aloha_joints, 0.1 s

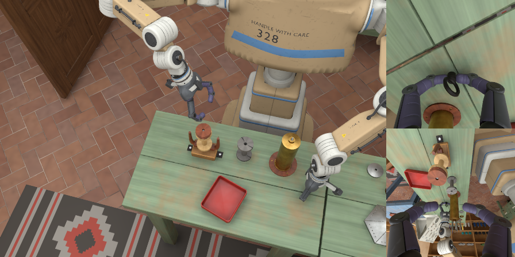R joints 117 56 -104 125 -58 20 -3, 347 -199 251, 8 47 -88, -99 17 0, 43, tips 0 -30 130, 0 29 131. L joints 90 9 -129 72 -52 11 -47, 438 182 3, 0 0 -100, 92 -40 0, 12, tips 0 17 129, 0 -12 130. Torso joints 528. Base. Camera 936 -16 1292, -43 -18 -88, -27 96 -6
[1.579, 0.153, -2.246, 1.256, -0.915, 0.186, -0.812, 0.10, 0.000, 0.017, 0.129, 0.000, -0.012, 0.130, 2.045, 0.979, -1.824, 2.188, -1.013, 0.348, -0.058, 0.34, 0.000, -0.030, 0.130, 0.000, 0.029, 0.131, 0.528, 0.000, 0.000, 0.000]

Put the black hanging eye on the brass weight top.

[1.600, 0.163, -2.237, 1.282, -0.928, 0.188, -0.805, 0.00, 0.000, 0.001, 0.119, 0.000, 0.012, 0.113, 2.045, 0.979, -1.824, 2.189, -1.013, 0.348, -0.058, 0.34, 0.000, -0.030, 0.130, 0.000, 0.030, 0.131, 0.528, 0.000, 0.000, 0.000]
